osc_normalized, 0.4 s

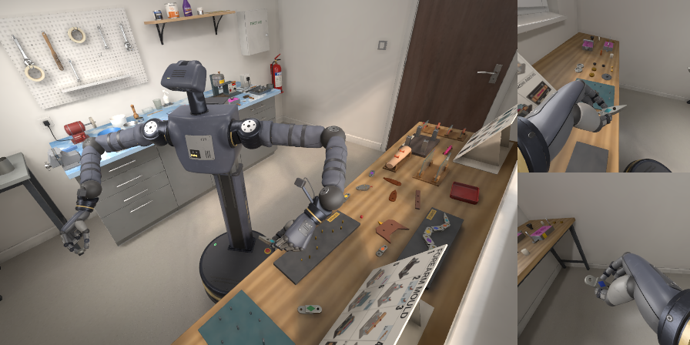R 563 -328 141, 45 51 -73, 75 -66 0, 6, tips 16 33 124, 16 63 125, 6 45 63, -10 42 56, -22 41 51. L 485 382 202, -10 -71 -70, -99 15 -1, 3, tips 16 -35 124, 16 -61 125, 7 -45 63, -10 -43 56, -22 -42 51. Base. Camera 993 502 824, -79 -23 -56, -22 97 -9

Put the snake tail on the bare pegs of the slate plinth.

[-0.001, -0.006, -0.002, 0.000, 0.000, 0.000, 1.00, 0.000, 0.000, 0.000, 0.000, 0.000, 0.000, 0.000, 0.000, 0.000, 0.000, 0.000, 0.000, 0.000, 0.000, 0.000, 0.002, -0.003, 0.001, 0.000, 0.000, 0.000, 1.00, 0.000, 0.000, 0.000, 0.000, 0.000, 0.000, 0.000, 0.000, 0.000, 0.000, 0.000, 0.000, 0.000, 0.000, 0.000, 0.461, 0.041, 0.291]
